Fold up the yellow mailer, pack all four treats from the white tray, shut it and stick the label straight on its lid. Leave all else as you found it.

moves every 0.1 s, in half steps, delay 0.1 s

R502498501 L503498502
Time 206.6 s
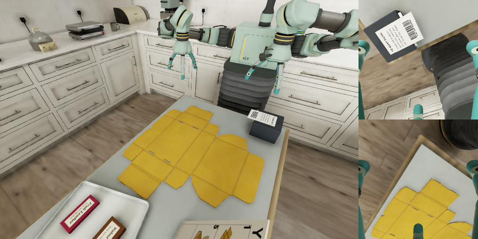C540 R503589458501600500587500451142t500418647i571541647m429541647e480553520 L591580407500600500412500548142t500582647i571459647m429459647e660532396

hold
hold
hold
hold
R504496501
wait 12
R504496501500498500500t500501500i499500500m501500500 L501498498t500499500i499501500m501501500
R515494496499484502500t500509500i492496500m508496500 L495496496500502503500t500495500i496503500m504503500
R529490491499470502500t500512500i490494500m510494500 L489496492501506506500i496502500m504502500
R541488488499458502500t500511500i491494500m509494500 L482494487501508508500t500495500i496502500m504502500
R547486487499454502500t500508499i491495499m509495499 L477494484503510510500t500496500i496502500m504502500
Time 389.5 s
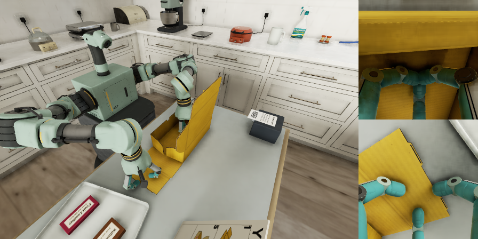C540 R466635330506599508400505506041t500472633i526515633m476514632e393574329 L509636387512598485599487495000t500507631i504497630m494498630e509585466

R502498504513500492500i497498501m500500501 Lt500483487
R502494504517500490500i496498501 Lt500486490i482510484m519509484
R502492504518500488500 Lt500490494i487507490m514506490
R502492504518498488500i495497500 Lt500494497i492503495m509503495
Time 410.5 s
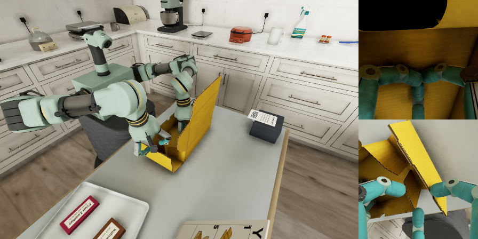C540 R476610347515596522401513510040t500472633i524514632m476514632e398567336 L508636387512598483599487496004t500513630i507501625m491495629e509585466

R536482543496526512500i500499500
R536482549497520508500i499499500
R537482551498516506500
R539486553499514504500
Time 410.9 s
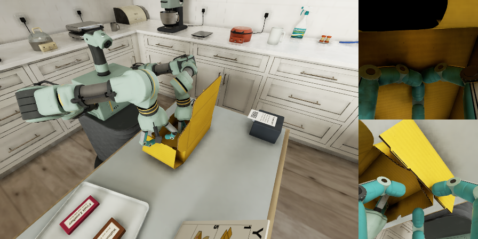C540 R482607354512598518403507524041t500472633i525515633m476514632e405563341 L508636387512598483599487496004t500513630i507501625m491495629e509585466

R539488553500512503500
R539494553504514501500
R537498551508514499500i498498499
R535502550512514497500
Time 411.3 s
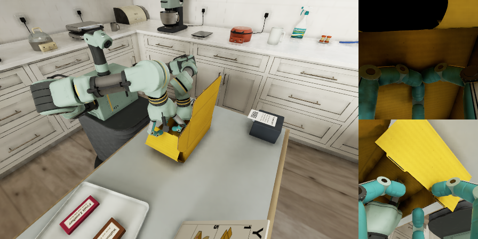C540 R488605362512598518405505532041t500472633i525515633m476514632e412561346 L508636387512598483599487495004t500513630i507501625m491495629e509585466

R531502542511510495500
R510496517509496491500
R488490489507480487500
R469484465506466482500
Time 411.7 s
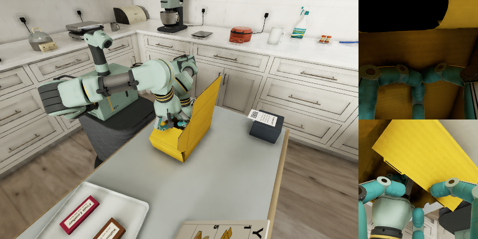C540 R492605368515596523406506535039t500472633i523513632m476514632e416562348 L508636387512598483599487495004t500513630i507501625m491495629e509585466

R462484457504460481500 Lt500501502i505493507m498499502
R460484453507462480500i500501501
R459488451508466481500i501501501
R456498438517478480500
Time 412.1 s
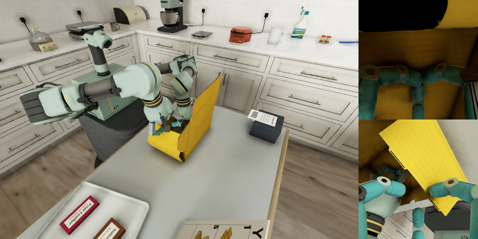C540 R486602362520593530402516514039t500472633i523513632m476514632e408564341 L508636387512598483599487495004t500513630i507501625m491495629e509585466

R451510428525488479500e427550440
R451520425534498477500e422562437
R454524430536500477500i501501500
R460526436538500478500
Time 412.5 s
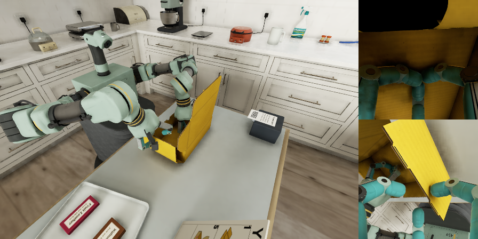C540 R478604350529585545404527511040t500472633i524514633m476514632e396572332 L508636387512598483599487495004t500513630i507501625m491495629e509585466

R460522436536500477500
R457506427527500483500
R448492418
R442496413507500497500
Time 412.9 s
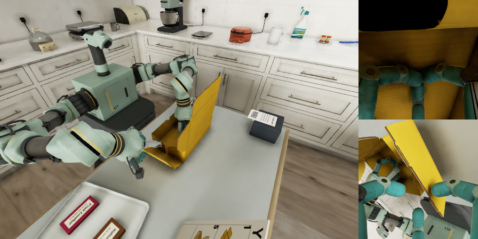C540 R471606339538571560408536517040t500472633i525514633m476514632e385583324 L508636387512598483599487496004t500513630i507501625m491495629e509585466

R438514418t500496500i503502500m496502500
R447538440t500493505i511506510m489506510
R462546467t500487512i511506512m489506512
R480538490i509505510m491505510
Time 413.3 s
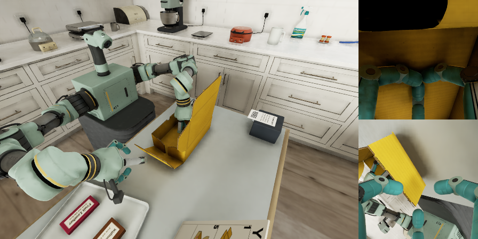C540 R461609326539569561408536518054t500467636i531518638m469518638e380586322 L508636387512598483599487495004t500513630i507501625m491495629e509585466

Rm496502505
Rt500497503
Rt500499501
hold
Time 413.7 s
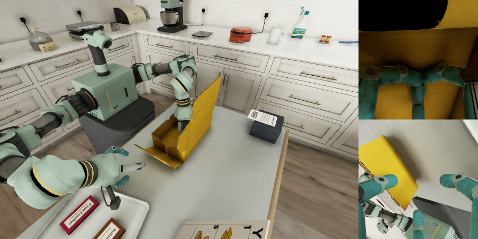C540 R460613326539569561408536517070t500458646i537522645m462521645e377589321 L508636387512598483599487495004t500513630i507501625m491495629e509585466

Rt500499500
R503500500502506504500t500504494i495497494m505498494
R504502501509516514500
R509504501516524522500t500504494i496498494m504498494
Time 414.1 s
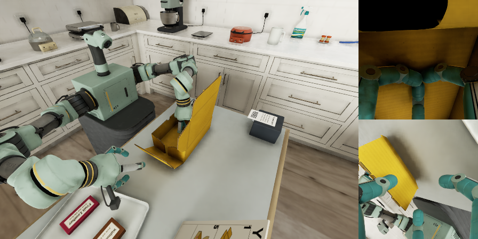C540 R460613326539569561408535519064t500460643i534520642m466520643e377589321 L508636387512598483599487495004t500513630i507501625m491495629e509585466

R510506503520530527500t500504498i498499500m502499500
R510506503520532527500t500508499i491495498m509495498
R509506501521534530500t500501498i500500498m501499498
R509506501521532530500t500501501i496497498m504497498
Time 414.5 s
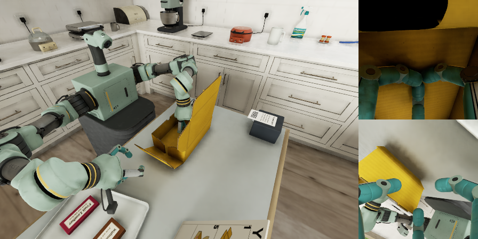C540 R461614326539568562409518537050t500467639i528516639m472517639e378589321 L508636387512598483599487495004t500513630i507501625m491495629e509585466

R510506500521532530500t500496500i504502499m496502498
R510506503521532530500t500499500i500500499m500500499e510494503
R509506501521534530500t500499498i503502500m497502500
R509504501521534530500m498501500
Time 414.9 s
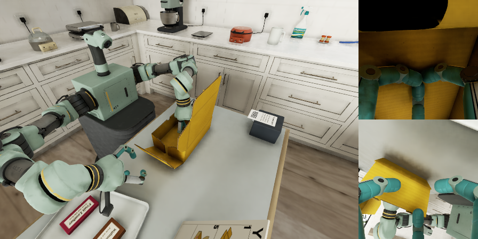C540 R463615326539567563417497555053t500464639i529517637m471517637e379589321 L508636387512598483599487495004t500513630i507501625m491495629e509585466

R509504501522532528500
R510504503522532528500
R510506503522532528500
R510506503521532530500
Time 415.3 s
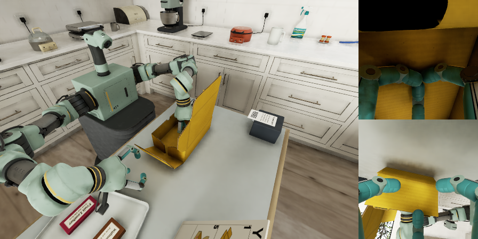C540 R464616326540566564431476568056t500464637i531518637m469518637e380589322 L508636387512598483599487495004t500513630i507501625m491495629e509585466

R509506501521532530500
R510506500521532530500
R510506500521532530500
R510506503521532530500
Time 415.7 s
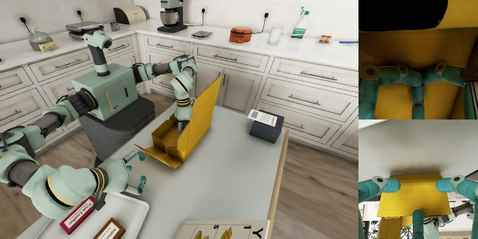C540 R465617326541565564450457575056t500464637i531518637m469518637e381589322 L508636387512598483599487495004t500513630i507501625m491495629e509585466

R510506503521530530500
R509506501522530531500
R509506501522530531500
R509506501522530531500
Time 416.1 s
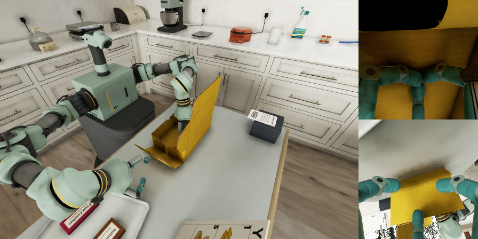C540 R467618326541564565473441576056t500464637i531518637m469518637e382589322 L508636387512598483599487495004t500513630i507501625m491495629e509585466

R510506503521530530500
R512506501521532530500
R510506503522532531500
R510504503522532531500e510492503
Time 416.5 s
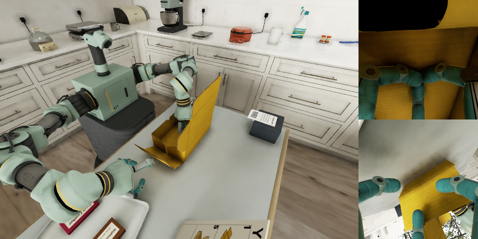C540 R469619326541563566498429570056t500464637i531518637m469518637e383589322 L508636387512598483599487495004t500513630i507501625m491495629e509585466

R509504504522530531500
R513500509521530530500
R517498517519528528500
R524490528515522521500t500499501i501500501m500500501
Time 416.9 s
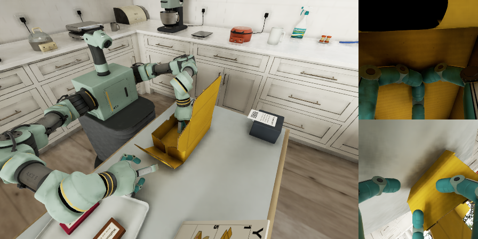C540 R470620327542562566523422558056t500464637i531518637m469518637e384588322 L508636387512598483599487495004t500513630i507501625m491495629e509585466

R531478542509512511500
R537466554t500499502i502501502m499501502
R539456563i501501501
R540452564499500502500t500497503i502502503m497502504
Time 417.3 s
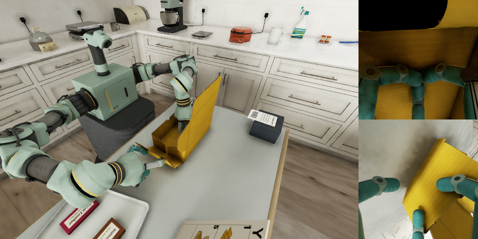C540 R475616334542562566533421552058t500463639i533519639m468518639e386586323 L508636387512598483599487495004t500513630i507501625m491495629e509585466

R542456565498500503500i502501503m497502504
R544462569495500504500t500497504i503502505m495503506
R546472573492500504500i502501503m495503504
R546482573488500506500t500499503i502501503m495503505
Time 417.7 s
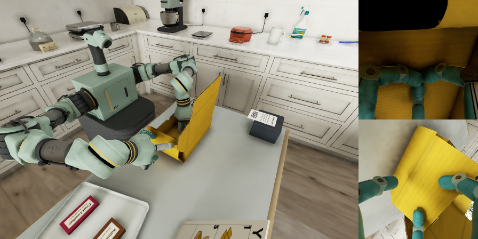C540 R482609345541563565534423554066t500459643i536521643m464520644e391581326 L508636387512598483599487495004t500513630i507501625m491495629e509585466

R544490572486500509500t500498502m497503503
R539496563478500514500t500499500i499500500m499502501e548452540
R531500549472500519500i499500499m501501499e551442549
R523502534469500519500t500497502i502501502m498502501e546446548
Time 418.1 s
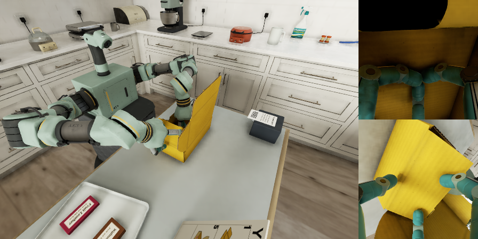C540 R489608356537572559538430561071t500458645i536521645m461523647e397575330 L508636387512598483599487495004t500513630i507501625m491495629e509585466

R515508521474500516500
R509516511482500512500t500495502i505502502m495503502
R505520506487500508500m496503500
R505526506487500508500t500499500i501500500m498501500
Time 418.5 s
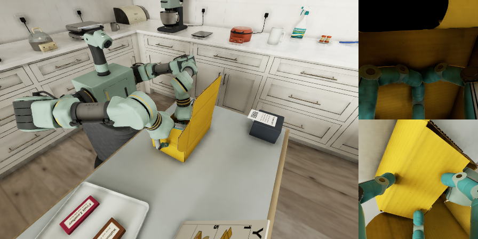C540 R491610359531582548544443570078t500454647i540523647m459525648e403568337 L508636387512598483599487495004t500513630i507501625m491495629e509585466

R505534506481500513500t500501500i499500500
R506540509473500517500t500504498i496498498m502497499
R506540509468500521500i497498499
R505536506469500519500t500505497i496497498m507494495
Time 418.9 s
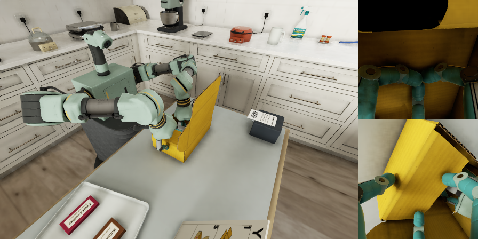C540 R492615360524589538548455576077t500455646i539523646m458525647e407566340 L508636387512598483599487495004t500513630i507501625m491495629e509585466

R503530502473500517500t500504497i496497497m504497499
R502526501478500514500t500504495i495496495m504497496e528494523
R500526500481500513500t500504500i493495499m507496499e524500518
R498526499481500513500t500515496i481489494m521488492e525504516
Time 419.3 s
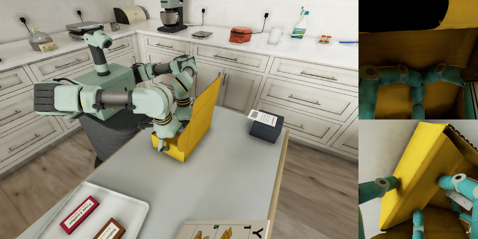C540 R492621360515596524551472581065t500460641i535520642m464521644e412562346 L508636387512598483599487495004t500513630i507501625m491495629e509585466

R500530497481500513500t500523492i472483488m530482486e527504517
R500530497479500512500t500525488i471482483m529483483e530504517
R500530500481500513500t500521490i481487486m518488486
R502526504485500511500t500515494i492494493m507494493
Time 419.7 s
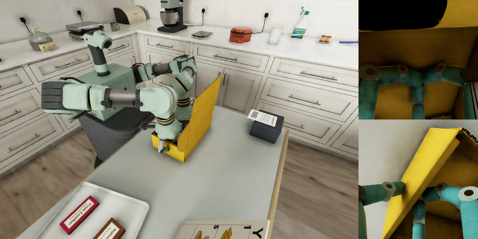C540 R491625358508599512553486583014t500474637i508506631m493506631e416562348 L508636387512598483599487496005t500513630i507501625m491495629e509585466

R502526504489500509500t500506496i506501499m494501500
R502526504t500498497i516507503m483507503e514514501
R500522503498498503500t500495496i520509504m479509505e509516494
Rt500494498i519509504m480509504
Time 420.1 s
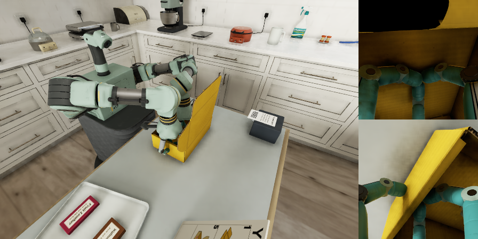C540 R491628358503600505554494584026t500473634i515510630m486510630e419562351 L508636387512598483599487495005t500513630i507501625m491495629e509585466

R500502500t500495498i515506502m485507502
Rt500497500i510504501m490504501
Rt500498502i503500500m497501500
Rt500503501i494496498m507496498
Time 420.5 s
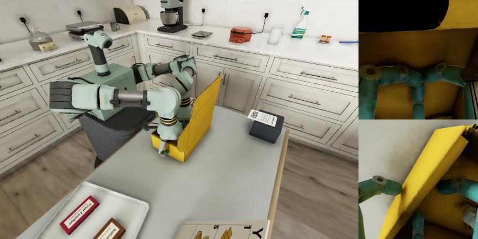C540 R491629359503600505553494584055t500467633i531518633m468518633e419563350 L508636387512598483599487495004t500513630i507501625m491495629e509585466

Rt500506499i489493496m512493496
Rt500506498i488493496m512493496
R498500499t500504498m508495497
Rt500503499i496497499
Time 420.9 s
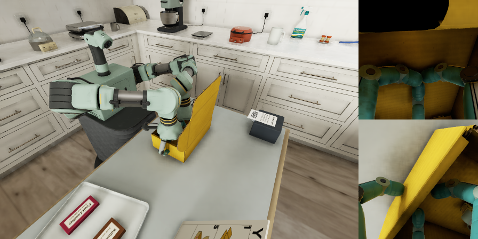C540 R491629359503600505553494584037t500471633i521513630m478513630e419563350 L508636387512598483599487495004t500513630i507501625m491495629e509585466

Rt500502498i499498500m501499500
Rt500504498i498498501m502498501
Rt500503499i499499502m501499502
R500500500i500499502m500500502
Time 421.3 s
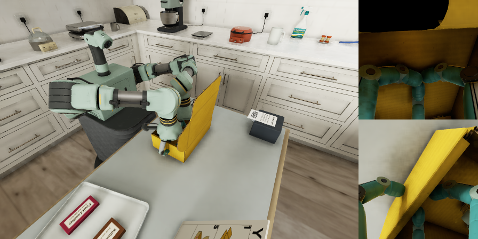C540 R491629359503600505553494584033t500472632i519512630m480512630e419563350 L508636387512598483599487495004t500513630i507501625m491495629e509585466

Ri501500501m499500501
R500502500t500501500i502500501m498500501
R500508497496500502500t500500499i504501501m497501501
R498512496495500504500t500502500
R496516495494500505500
R496516492495500504500t500503500i499498500m501498500
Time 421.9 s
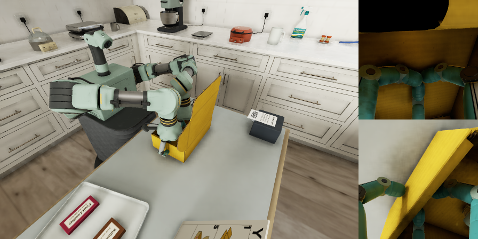C540 R491630358502600503553496585036t500473632i522514632m479513632e420563350 L508636387512598483599487495004t500513630i507501625m491495629e509585466

R496516492495500504500t500507497i492494496m508495496
R496516492t500512494i485490491m515490491
R495518489496500502500t500517490i479486484m521486484
R494518488t500516491i482486486m518486486e503514490
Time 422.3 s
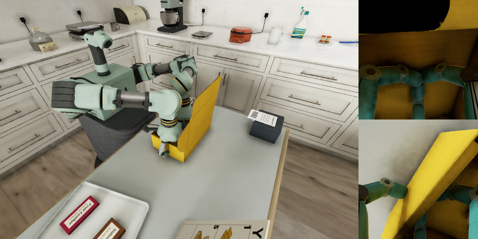C540 R490632358501600501553499585028t500476631i515514629m485514630e420563351 L508636387512598482599487495004t500513630i507501625m491495629e509585466

Rt500515493i488487491m513487490e503514490
Rt500510497i497492499m504492498
Rt500505499i500496502m501496501
Rt500503502i501498504m500498503
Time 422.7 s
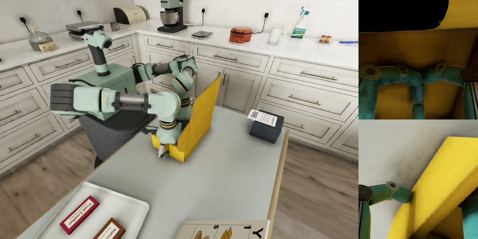C540 R489633356500600500553500585008t500484628i507506624m493506625e420564349 L508636387512598483599487495005t500513630i507501625m491495629e509585466

Rt500501503i503500504m497499503
Rt500499503i504501504m496500503
Rt500498502i505502503m496501502
Rt500502501i502500503m499500502
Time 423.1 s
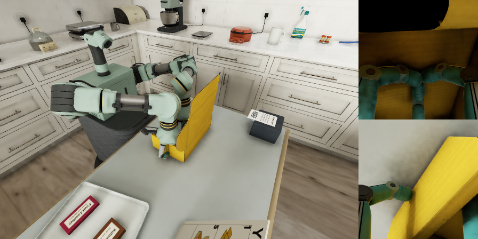C540 R489634356500600500553500585011t500483631i510507629m490506628e420565349 L508636387512598483599487495005t500513630i507501625m491495629e509585466

R500498500t500505499i498498500m504498498
R498494499t500510496i491494495m508495496
R500490497502500501500t500512492i487492490m511492491
R500488497503500502500t500510494i491494493m507494495
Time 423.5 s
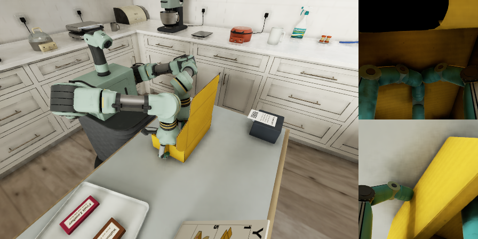C540 R489634356500600500553500585007t500485632i508506629m493506628e420565349 L508636387512598483599487495005t500513630i507501625m491495629e509585466

R500486497512502504500i495494496m505494496
R501486496521500505500t500508496i498495498m503494498
R501488496529500508500t500506496i498496498m500495499 L501522498t500497499i501495504m503502499
R501492496530500509500t500505497i500497499m498496500 L502496497t500492496i494499499m510506493
